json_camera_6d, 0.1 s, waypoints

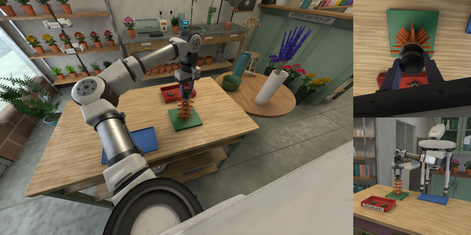R 49 -128 595, 0 66 75, -85 39 -34, 39. Base. Camera 560, 0 -66 -75
{"arm": {"position": [0.049, -0.128, 0.595], "rotation": [0.521, 0.641, -0.564, -0.853, 0.391, -0.345], "gripper": 0.039}, "base": [0.000, 0.000, 0.000]}

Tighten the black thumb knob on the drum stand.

{"arm": {"position": [0.050, -0.127, 0.595], "rotation": [-0.146, 0.736, -0.661, -0.989, -0.114, 0.092], "gripper": 0.030}, "base": [0.000, 0.000, 0.000]}
